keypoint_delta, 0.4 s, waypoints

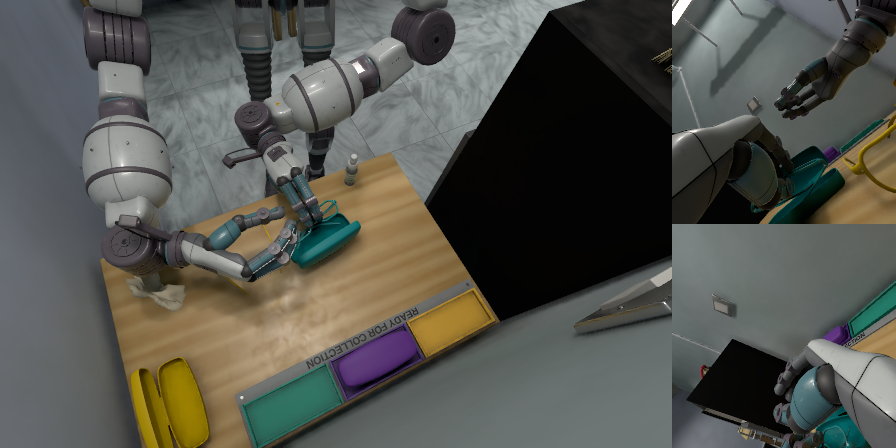R -60 565 268, 78 -11 62, 63 13 -77, 12, tips 21 41 153, 34 74 155, 9 74 154. L -13 677 339, 54 53 -66, -23 84 49, 8, tips 22 -43 153, 33 -71 154, 10 -71 155. Base. Camera 743, 6 90 43, 100 -6 0

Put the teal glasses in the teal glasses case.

R500499500503502497497500504t500500500i500499500m500500500 L502499497500498499498506503t499500500i500500500m500501500 B500500500
